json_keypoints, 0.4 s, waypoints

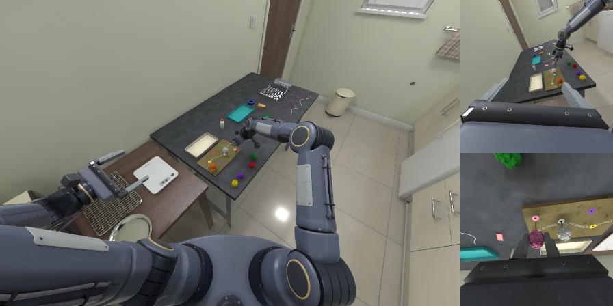R 682 -14 77, 31 39 -87, -79 62 0, 31. L 334 337 318, 83 -50 -24, -55 -71 -43, 110. Camera 50 3 741, 64 2 -77, 3 -100 0
{"right": {"points": [645.2, -60.6, 180.9, 702.4, -29.4, 76.9, 662.2, 2.1, 76.9]}, "left": {"points": [234.4, 396.9, 346.3, 298.4, 290.2, 290.1, 370.2, 383.1, 345.9]}}

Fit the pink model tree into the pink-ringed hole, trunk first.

{"right": {"points": [645.2, -60.3, 174.5, 700.3, -27.6, 70.5, 664.0, 0.9, 70.5]}, "left": {"points": [234.1, 396.7, 346.3, 298.2, 290.1, 290.1, 369.9, 382.9, 346.1]}}
